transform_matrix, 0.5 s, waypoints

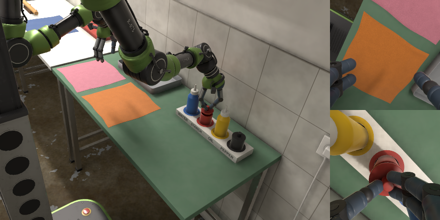R 634 -128 113, -4 -5 -100, -77 64 0, 4, tips 0 -10 145, 12 11 147, -12 11 146. L 394 300 221, 0 0 -100, 91 42 0, 77, tips 0 48 146, 12 -47 147, -12 -47 147. Base. Camera -190 -802 845, 53 61 -59, 79 -61 8
right matrix: -0.639 -0.768 -0.039 0.634 -0.767 0.640 -0.053 -0.128 0.066 -0.003 -0.998 0.113; gripper: 0.004; thumb: 0.000 -0.010 0.145; index: 0.012 0.011 0.147; middle: -0.012 0.011 0.146
left matrix: -0.422 0.907 -0.002 0.394 0.907 0.422 -0.002 0.300 -0.001 -0.003 -1.000 0.221; gripper: 0.077; thumb: 0.000 0.048 0.146; index: 0.012 -0.047 0.147; middle: -0.012 -0.047 0.147
base: 0.000 0.000 0.000

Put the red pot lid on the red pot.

right matrix: -0.638 -0.769 -0.041 0.634 -0.766 0.640 -0.057 -0.128 0.070 -0.005 -0.998 0.097; gripper: 0.000; thumb: 0.000 0.001 0.140; index: 0.012 0.000 0.143; middle: -0.012 0.002 0.143
left matrix: -0.422 0.907 -0.002 0.393 0.907 0.422 -0.003 0.301 -0.002 -0.002 -1.000 0.221; gripper: 0.078
